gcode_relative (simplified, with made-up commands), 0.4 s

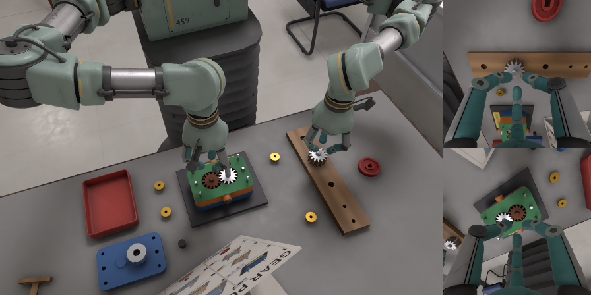R 450 -86 142, 1 0 -100, -87 -49 -1, 22, tips 0 -19 147, 16 9 147, -16 9 147. L 465 202 92, 0 -1 -100, 87 50 0, 22, tips 0 19 147, 16 -9 146, -16 -10 147. Base. Camera 864 -162 763, -57 15 -80, 31 95 -5

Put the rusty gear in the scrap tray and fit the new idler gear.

T1 G91 G1 X-0.6 Y-0.3 Z-50.4 A0.2 B0.5 C0.0 S22.1
T2 G91 G1 X-5.3 Y-0.2 Z-23.1 A0.5 B-0.1 C0.0 S21.6
